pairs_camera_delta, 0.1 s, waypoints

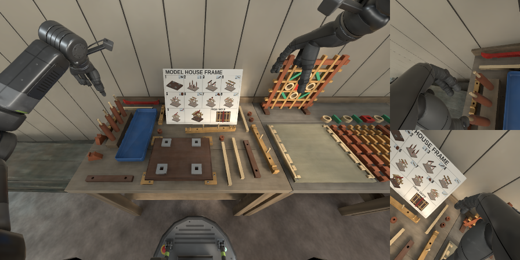R 271 -153 380, 0 66 75, -17 -74 65, 96, tips 15 -12 123, 23 106 124, 6 106 125, -10 40 66, -21 39 60. L -396 -169 549, 0 66 75, 63 58 -51, 43, tips 15 -18 124, 24 -75 126, 6 -75 125, -10 -40 66, -21 -39 60. Base. Head 0 45. Camera 1348, 0 -66 -75

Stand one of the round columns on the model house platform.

R: position x=-1 y=+0 z=+0 rotation rx=+0.2 ry=+0.0 rz=-0.2 thumb thumb_x=+0 thumb_y=+0 thumb_z=+0 index index_x=-1 index_y=+0 index_z=+0 middle middle_x=-1 middle_y=+0 middle_z=+0 ring ring_x=+0 ring_y=+0 ring_z=+0 little little_x=+0 little_y=+0 little_z=+0 | L: position x=-15 y=+13 z=+45 rotation rx=+0.3 ry=-6.9 rz=-8.0 grip=-2 thumb thumb_x=+0 thumb_y=+0 thumb_z=+0 index index_x=+0 index_y=+0 index_z=+0 middle middle_x=+0 middle_y=+0 middle_z=+0 ring ring_x=+0 ring_y=+0 ring_z=-1 little little_x=+0 little_y=+0 little_z=+0 | base forward=+0 left=+0 turn_left=+0.0 | head pan=+0.0 tilt=-0.1
